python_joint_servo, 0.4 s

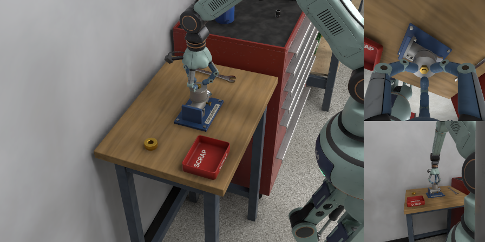R joints 30 30 97 4 48 86, 441 -259 122, -1 0 -100, -47 -88 0, 27, tips 0 -22 133, 19 11 133, -19 11 133. Torso joints 304. Base. Camera 538 982 1054, -2 -75 -66, -100 7 -5
arm.servo_j([0.525, 0.521, 1.700, 0.064, 0.841, 1.493])
arm.gripper.move(0.027)
arm.move_thumb(0.000, -0.022, 0.133)
arm.move_index(0.019, 0.011, 0.133)
arm.move_middle(-0.019, 0.011, 0.133)
torso.move(0.304)
base.move(0.000, 0.000, 0.000)

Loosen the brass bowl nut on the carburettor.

arm.servo_j([0.524, 0.533, 1.707, 0.066, 0.820, 1.492])
arm.gripper.move(0.020)
arm.move_thumb(0.000, -0.017, 0.133)
arm.move_index(0.014, 0.008, 0.133)
arm.move_middle(-0.014, 0.008, 0.133)
